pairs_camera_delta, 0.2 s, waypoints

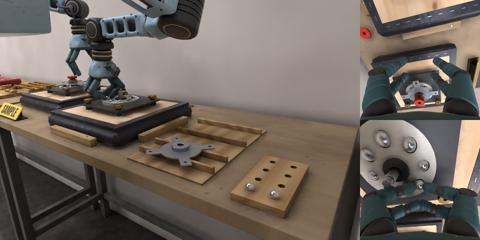R -247 -64 848, -7 91 40, -73 23 -65, 9, tips 18 -14 108, 19 12 108, -19 6 108, -19 -6 108. L -362 -188 993, 3 95 30, -75 22 -62, 49, tips 18 33 131, 19 -33 131, -19 -33 131, -19 33 131. Base. Camera 255, -3 -95 -30

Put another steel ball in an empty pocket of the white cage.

R: position x=+0 y=+1 z=+0 rotation rx=+0.1 ry=+0.0 rz=+0.0 grip=-3 index index_x=+0 index_y=+0 index_z=-1 middle middle_x=+0 middle_y=+0 middle_z=-1 ring ring_x=+0 ring_y=+0 ring_z=+0 | L: position x=+0 y=+0 z=+0 rotation rx=+0.0 ry=+0.0 rz=+0.1 grip=+1 thumb thumb_x=+0 thumb_y=+0 thumb_z=+0 index index_x=+0 index_y=+0 index_z=+0 middle middle_x=+0 middle_y=+0 middle_z=+1 ring ring_x=+0 ring_y=+0 ring_z=+0 | base forward=+0 left=+0 turn_left=+0.0
